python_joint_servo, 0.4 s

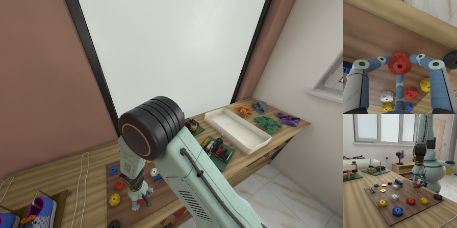R joints -31 35 123 -8 18 -41, 333 214 55, -1 0 -100, 17 99 0, 48, tips 0 -32 146, 28 16 146, -27 16 146. Torso joints 311. Base. Camera 48 172 780, 73 -36 -58, -44 -90 0
arm.servo_j([-0.547, 0.610, 2.147, -0.139, 0.319, -0.723])
arm.gripper.move(0.048)
arm.move_thumb(0.000, -0.032, 0.146)
arm.move_index(0.028, 0.016, 0.146)
arm.move_middle(-0.027, 0.016, 0.146)
torso.move(0.311)
base.move(0.000, 0.000, 0.000)

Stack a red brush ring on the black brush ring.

arm.servo_j([-0.317, 0.482, 2.240, -0.082, 0.345, -1.008])
arm.gripper.move(0.033)
arm.move_thumb(0.000, -0.024, 0.143)
arm.move_index(0.016, 0.010, 0.142)
arm.move_middle(-0.015, 0.009, 0.142)
